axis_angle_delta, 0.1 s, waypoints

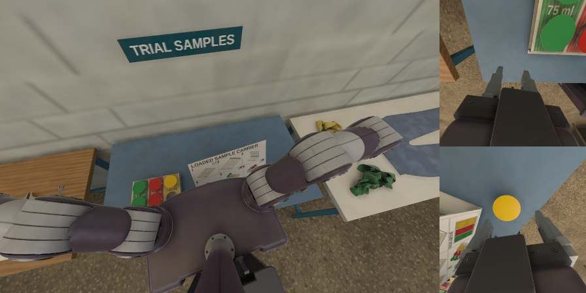R 75 -439 117, 0 -1 -100, -78 -63 1, 94. L 184 487 126, 0 0 -100, -26 -97 0, 42. Base. Camera 2 -19 926, 46 -14 -88, -30 -95 0

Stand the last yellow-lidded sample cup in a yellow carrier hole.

right position: 0.7 0.3 -1.1; rotation: 0.04 -0.08 1.00 0.2
left position: 0.0 0.0 0.0; rotation: -0.87 0.49 0.03 0.1
base: 0.0 0.0 0.0
